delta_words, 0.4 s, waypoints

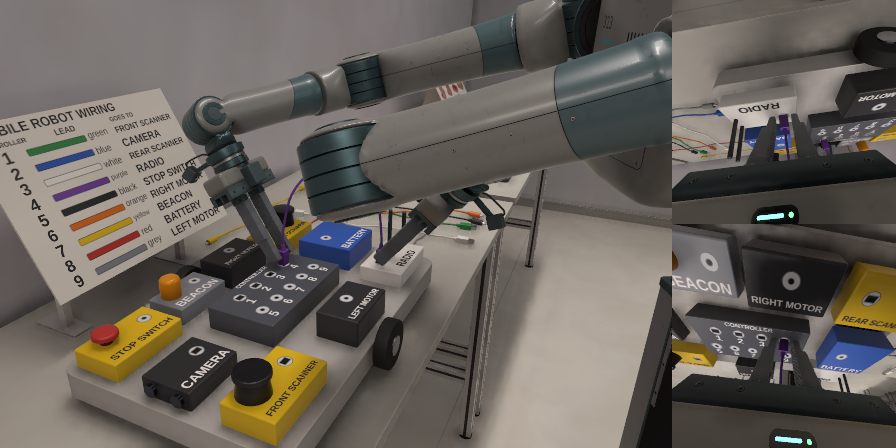R -101 419 871, 47 85 -24, 45 1 89, 28. L 91 430 888, -57 78 28, -44 0 -90, 28. Base. Camera 542, 0 39 92, 100 0 0

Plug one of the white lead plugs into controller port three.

R left 29 up 131 away 15 tipaway 5 tipleft 11 L right 35 up 136 near 18 tipnear 6 tipright 11 B500500500
